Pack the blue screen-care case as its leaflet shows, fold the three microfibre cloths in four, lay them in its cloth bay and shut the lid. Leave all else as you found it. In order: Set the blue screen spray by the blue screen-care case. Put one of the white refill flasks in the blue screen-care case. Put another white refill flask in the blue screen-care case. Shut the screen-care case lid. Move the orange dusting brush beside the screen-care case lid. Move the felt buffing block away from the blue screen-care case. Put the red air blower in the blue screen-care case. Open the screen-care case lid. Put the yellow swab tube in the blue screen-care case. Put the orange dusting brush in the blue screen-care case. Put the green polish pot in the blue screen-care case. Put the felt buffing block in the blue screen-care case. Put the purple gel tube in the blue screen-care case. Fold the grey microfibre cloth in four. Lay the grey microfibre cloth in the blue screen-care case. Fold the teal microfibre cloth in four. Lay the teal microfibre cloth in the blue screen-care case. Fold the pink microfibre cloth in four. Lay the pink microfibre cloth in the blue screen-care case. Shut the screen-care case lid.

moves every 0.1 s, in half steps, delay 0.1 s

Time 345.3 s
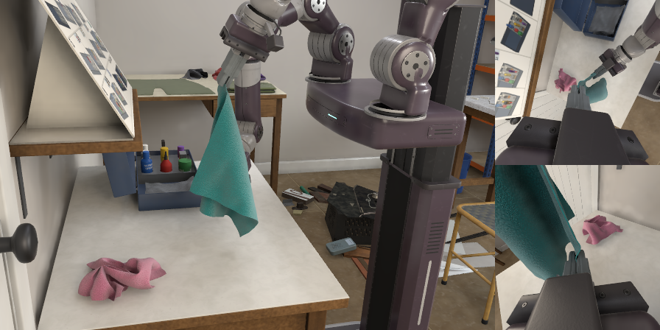C520 R484611500465541416408500539005e508518552 L490547497454587514586540532002e574460501

hold
hold
hold
hold
hold
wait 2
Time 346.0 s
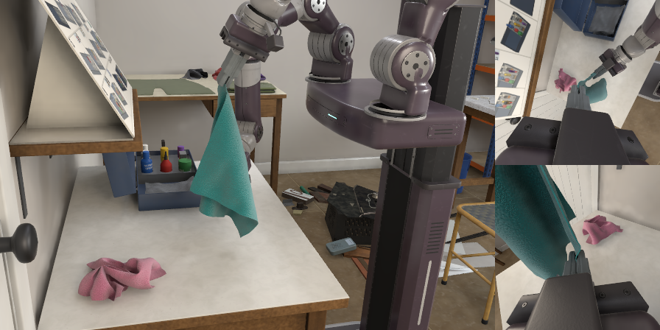C520 R484611500465541416408500539005e508518552 L490547497454587514586540532002e574460501

hold
hold
hold
hold
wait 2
R505490511507500505500 L509504495496500497500
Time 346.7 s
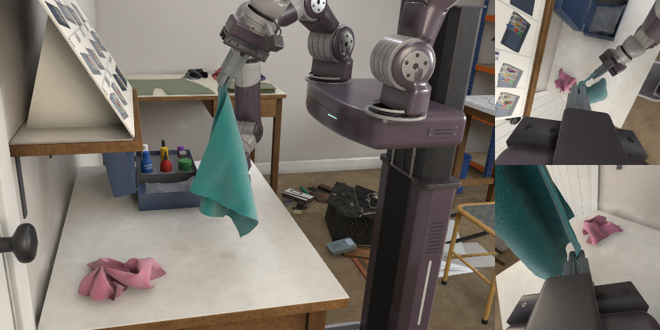C520 R484611500465541416408500539005e508518552 L490547497454587514586540532002e574460501

R510480519513500508500 L515508490495500495500
R511474524517500510500 L518510486493500495500
R511474524517500510500 L518512486493500495500
R509476523517500508500 L518512486493498495500
R509476521517500508500 L518512484491498495500
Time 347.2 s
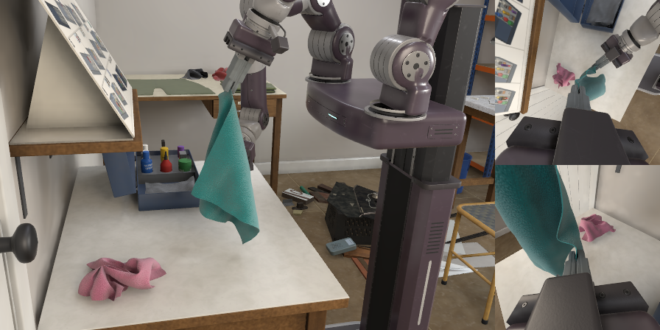C520 R486606505461549422408488538005e511510553 L493550494457590510587538530002e574460501

R509476521517498510500 L516510484491500495500
R509474523517500510500 L518512486493500493500
R509474523515500510500 L518512486493498493500
R509476523515500510500 L518512486491498495500
R509476523517500508500 L518510486491498495500
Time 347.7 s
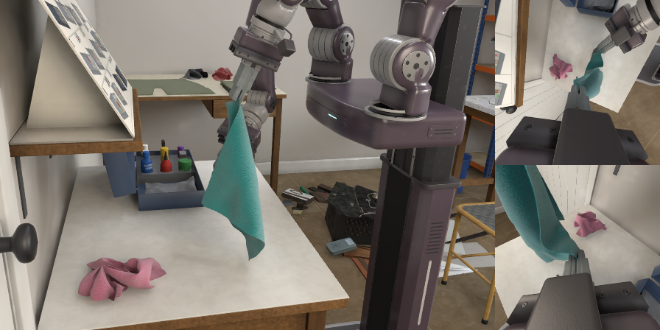C520 R488599510457556429410475535005e516499555 L497553489462592503589536529002e574460500

R511474524517500508500 L518510488493500493500
R511474522517500510500 L518512486493500493500
R509476521517500510500 L518512486493500495500
R509474521517500510500 L518512488491498495500
R511474524517500508500 L518510488493498495500
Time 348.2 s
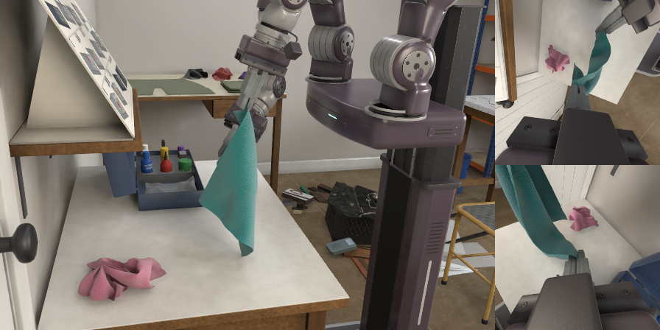C520 R490593516452563438412462530005e523489557 L501557485467594496590533527002e574460500

R511474524517500508500 L520510488495500495500
R511474522517498508500 L519512490497500494500
R513474520516494504500 L519512490497502494500
R514476518516492498500 L517512490499502496500
R514476518517492494500 L517512490499502496500
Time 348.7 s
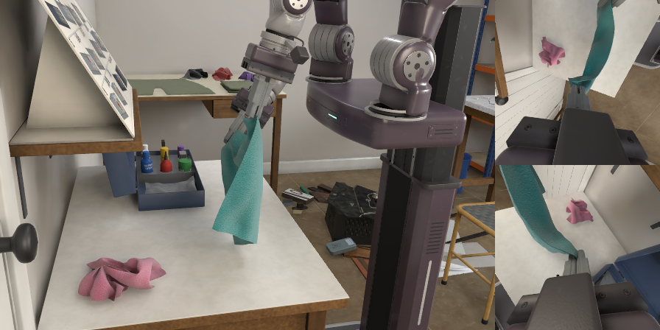C520 R493586522450568446414454521005e530480561 L506560482472596493592529525002e573460500

R516476518517490494500 L519512492499502496500
R518474518515490494500 L519512492499500496500
R516474518515490494500 L519510492499500496500
R516474518517490496500 L519512490499502494500
R518474518517490496500 L519512490
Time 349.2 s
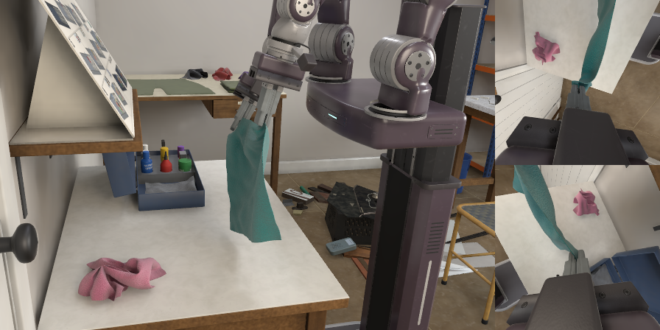C520 R497580526459578453410456506005e536470569 L511564480475597492593526524002e573461499

R518474517517490494500 L519512492501502496500
R518476517517490494500 L519512492499502496500
R518474517517490494500 L519512492499502494500
R516474516515492494500 L517512492
R516474518515490494500 L517512492499500496500
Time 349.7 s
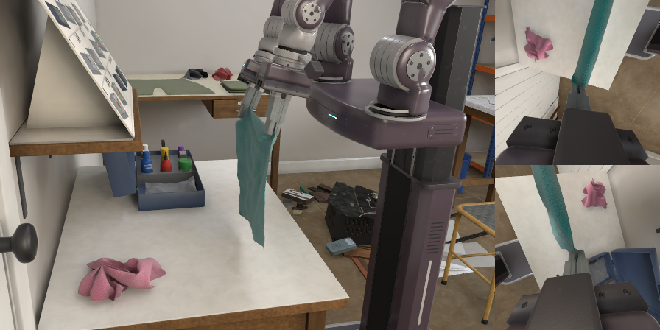C520 R502573531466586462409460491005e544463576 L515567477479598493595522523002e572461498

R516476516515490496500 L517510492499502496500
R511484511510494497500 L513506496
L506502497500500498500
L502500498
hold
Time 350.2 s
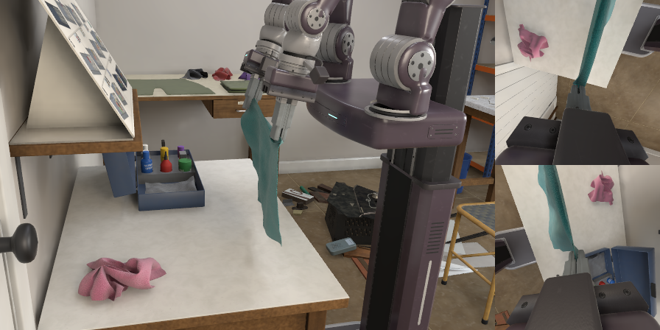C520 R504569533470590468408464483005e548459580 L518569476482598493596519522002e572461498

hold
hold
hold
hold
hold
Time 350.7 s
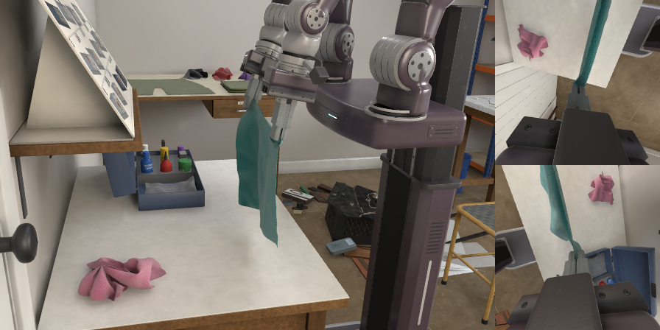C520 R504569533470590468408464483005e548459580 L518569476482598493596519522002e571461498

hold
hold
hold
hold
hold
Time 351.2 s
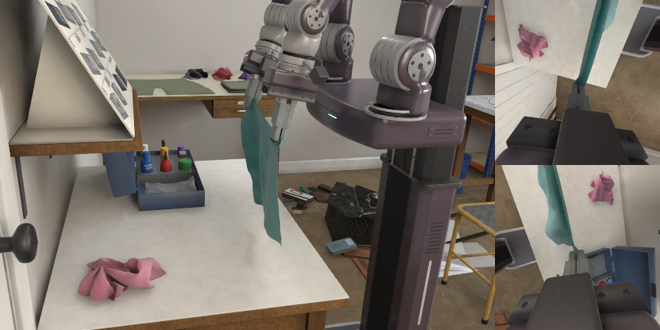C520 R504569533470590468408464483005e548459580 L518569476482598493596519522002e571461498

hold
hold
hold
hold
hold
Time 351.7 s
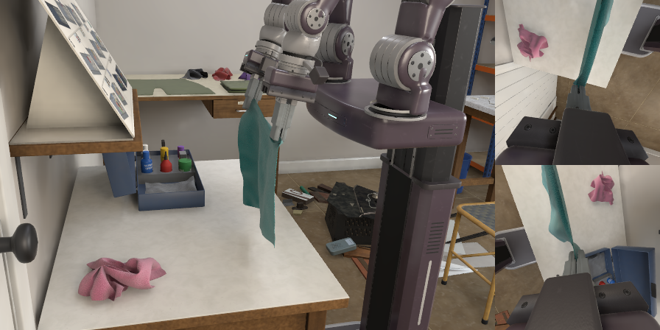C520 R504569533470590468408464483005e548459580 L518569476482598493596519522002e571461498

hold
hold
hold
hold
hold
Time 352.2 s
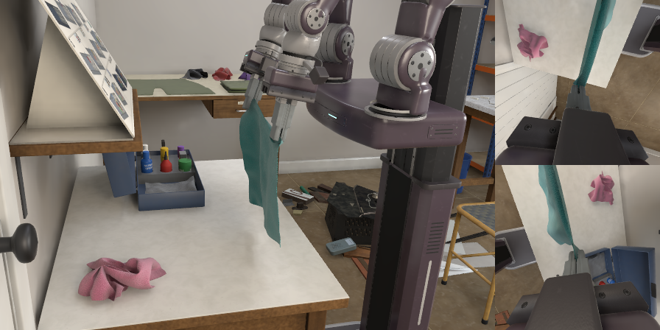C520 R504569533470590468408464483005e548459580 L518569476482598493596519522002e571461498

hold
hold
hold
hold
hold
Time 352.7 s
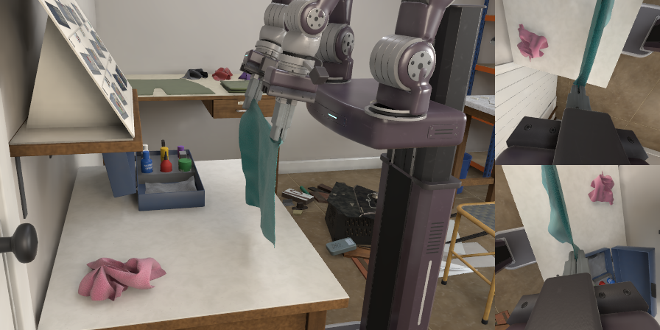C520 R504569533470590468408464483005e548459580 L518569476482598493596519522002e571461498

hold
hold
hold
hold
hold
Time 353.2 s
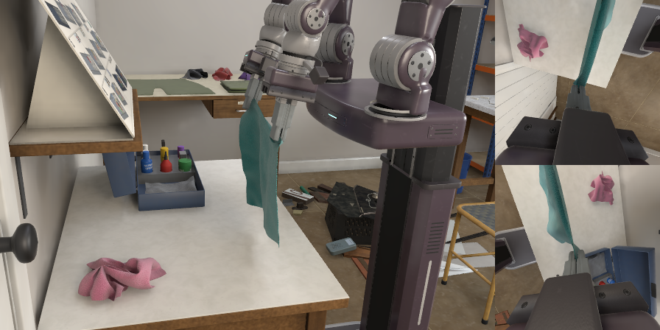C520 R504569533470590468408464483005e548459580 L518569476482598493596519522002e571461498

hold
hold
hold
hold
hold
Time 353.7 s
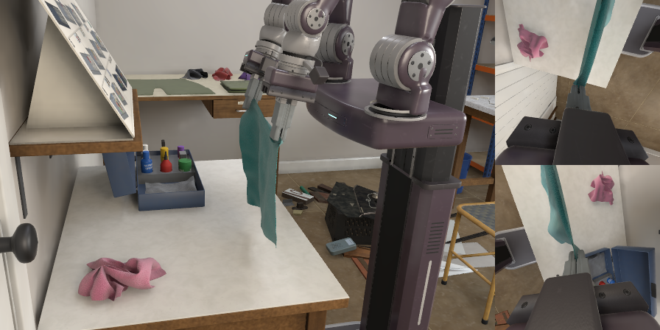C520 R504569533470590468408464483005e548459580 L518569476482598493596519522002e571461498

hold
hold
hold
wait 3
R498514502 L498514498
R496528501 L494528497e466502485
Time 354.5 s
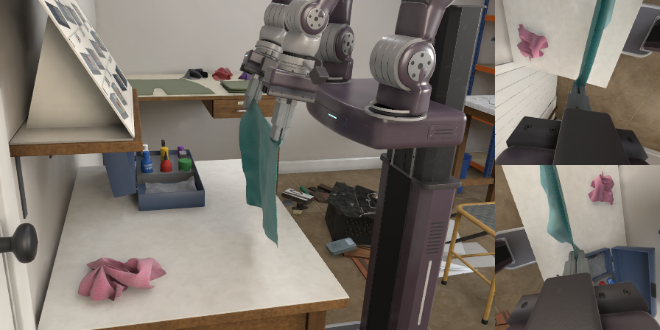C520 R504569533470590468408464483005e548459580 L518569476482598493596519522002e571461498

R492534499 L490532497e456502482
R486532498500502502500 L486530496e456504482
R478528497502502502500 L479528493
R468524496 L471526492
R462522495502500502500 L463522491
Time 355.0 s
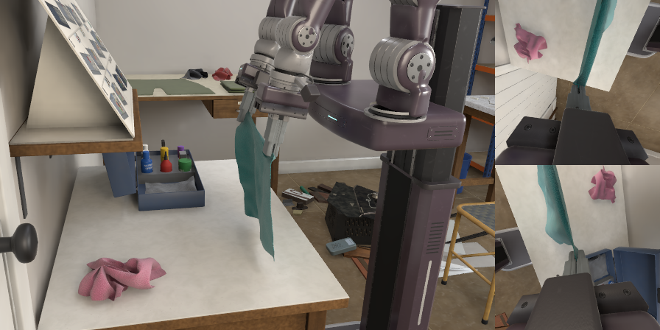C520 R501578532470590469408464483005e543465576 L514578475482598493596519522002e561463494

R458522494501500504500 L459522489
R458522494501502504500 L459522489
R461522493 L461522491
R460524495502502502500 L461522491
R458526494 L461524489497500504500
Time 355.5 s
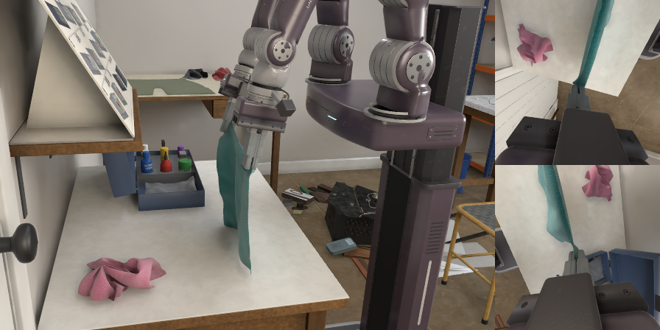C520 R490584530468590471409462483005e534470570 L503584473482598493596519522002e550468490

R458528494502502502500 L461528489
R458530494 L461530491499500504500
R460530495501500504500 L459528491499500504500
R460530495 L461528489497500506500
R460530495 L461530489
